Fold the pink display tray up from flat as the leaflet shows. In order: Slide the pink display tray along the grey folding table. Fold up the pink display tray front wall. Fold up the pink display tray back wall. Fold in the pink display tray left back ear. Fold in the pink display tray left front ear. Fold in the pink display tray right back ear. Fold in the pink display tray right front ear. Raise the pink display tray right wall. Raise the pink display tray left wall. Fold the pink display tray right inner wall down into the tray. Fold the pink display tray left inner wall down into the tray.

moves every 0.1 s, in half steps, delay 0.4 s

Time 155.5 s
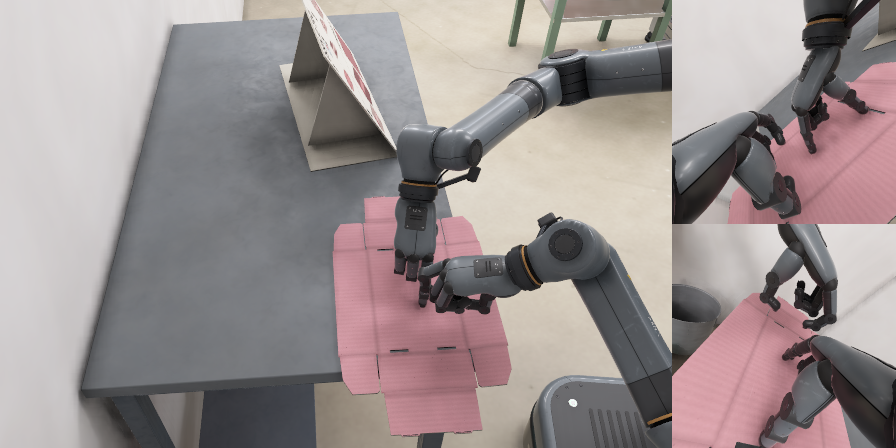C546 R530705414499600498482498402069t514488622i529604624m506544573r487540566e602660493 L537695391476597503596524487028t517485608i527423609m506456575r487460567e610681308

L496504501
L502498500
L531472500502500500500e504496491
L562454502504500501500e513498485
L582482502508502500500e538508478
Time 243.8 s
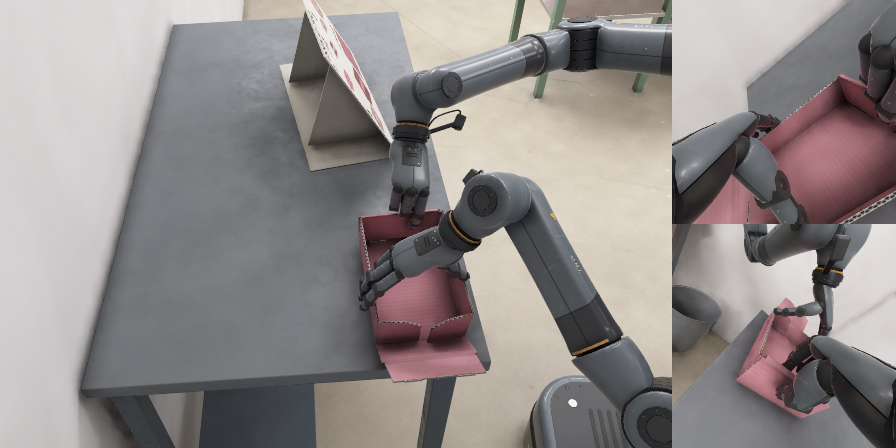C546 R526696439485597481496480402000t516542622i525560624m506545564r486543557e612652508 L525694400505600501600495508096t517533611i531375614m506370618r480368608e596682335

R500518498504498491500t504510496i499486494
R500526498t504508497i499487495
R500532500t504508498i499488496
R500536502504500497500t503508498i499490496
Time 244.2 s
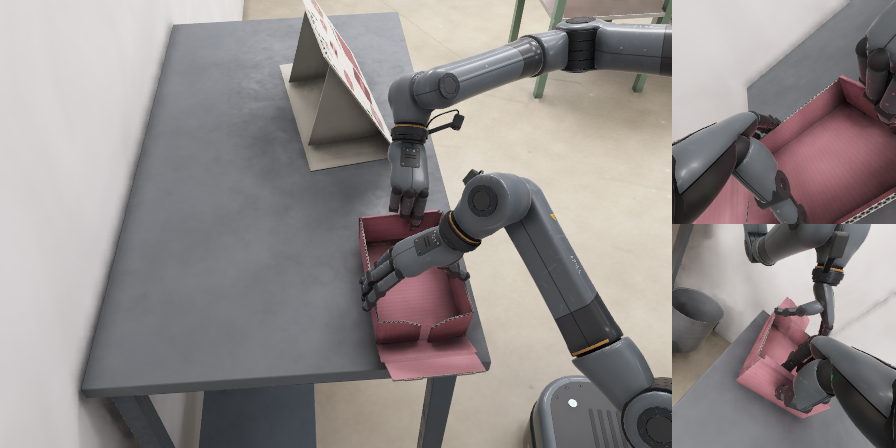C546 R526697439489598482497482402000t517541622i525560624m506545564r486543556e610651507 L525694400504600501600496508096t517533611i531376614m506375620r480373612e597682335

R500542502506500497500t500509497i499491497
R500542502i499492497
R500544502t501509497
R501544504
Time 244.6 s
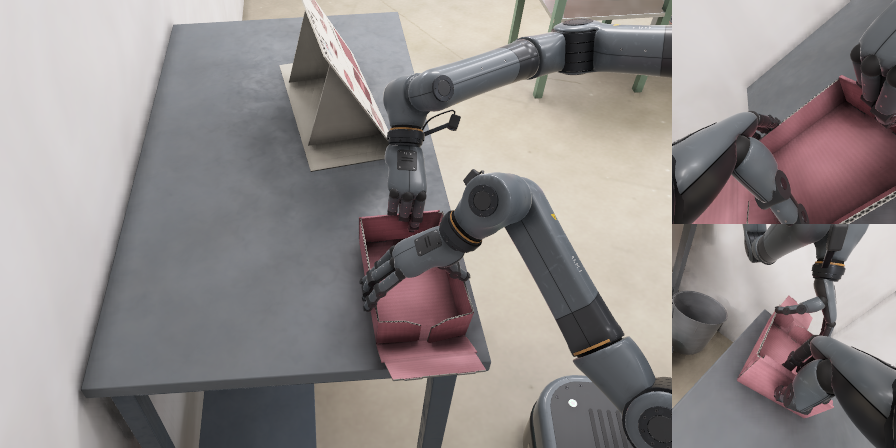C546 R526698438491598484497483401000t517540622i525559624m506545563r486543556e609652505 L525694400504600501600496508096t517533611i531375614m506375620r480373612e597682335

R501542504i499493498
R501534504501500494500
R501524504499500494500
R501516504e500498502
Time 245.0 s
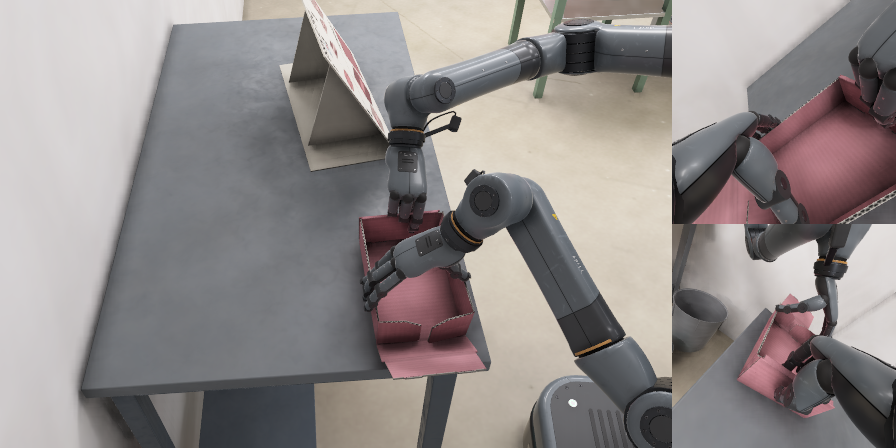C546 R526698438491598485497485401000t517539623i525558624m506546562r486543556e608652505 L525694400504600501600496508096t517533611i531375613m506375620r480373612e597682335

R500510502
hold
hold
hold
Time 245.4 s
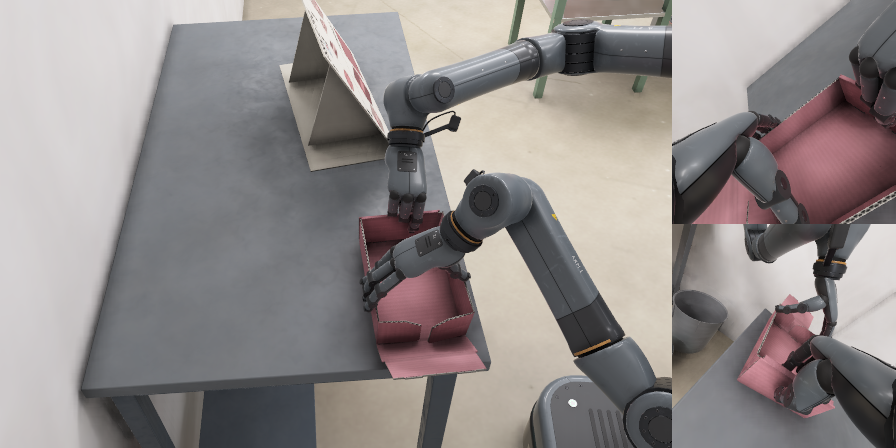C546 R526698438491598484497484401000t517539623i525559624m506546563r486543556e609652505 L525694400504600501600496508096t517533611i531375613m506375620r480373612e597682335

R500520502
R500528502
R500536502
R500542502506500497500
R500544502
